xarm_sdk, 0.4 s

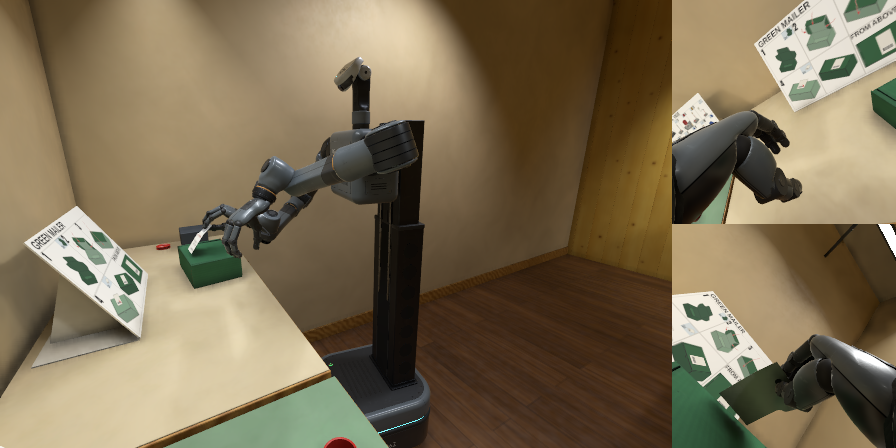R 598 -58 164, 90 -3 -43, 43 22 88, 0, tips 17 44 121, 24 55 124, 6 54 125, -12 46 119. L 485 238 171, 0 -1 -100, -89 -45 1, 50, tips 17 -14 124, 27 -80 125, 6 -80 125, -16 -81 121. Base. Camera 493 1060 440, -30 -92 -25, -95 31 -1
right.set_servo_cartesian([598.3, -57.6, 164.4, 116.1, 11.9, 94.1])
right.set_gripper_position(0)
right.move_thumb(17.3, 44.0, 121.0)
right.move_index(24.2, 55.1, 123.6)
right.move_middle(5.6, 53.7, 124.8)
right.move_ring(-12.5, 45.5, 118.7)
left.set_servo_cartesian([485.1, 237.9, 171.0, 179.6, -0.3, -63.5])
left.set_gripper_position(441)
left.move_thumb(17.0, -13.7, 123.7)
left.move_index(26.5, -79.8, 124.8)
left.move_middle(5.6, -80.1, 124.7)
left.move_ring(-15.6, -80.6, 121.1)
base.move(0.0, 0.0, 0.0)

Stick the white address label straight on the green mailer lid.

right.set_servo_cartesian([589.8, -61.9, 137.2, 118.5, 15.4, 97.4])
right.move_thumb(21.9, 65.2, 110.8)
right.move_index(23.3, 39.3, 115.9)
right.move_middle(5.6, 40.9, 117.8)
right.move_ring(-12.0, 45.0, 118.5)
left.set_servo_cartesian([485.0, 237.4, 171.3, 179.5, -0.2, -63.5])
left.set_gripper_position(437)
left.move_thumb(17.1, -13.7, 123.4)
left.move_index(26.8, -79.5, 124.8)
left.move_middle(5.6, -80.5, 124.8)
left.move_ring(-16.0, -80.3, 121.1)
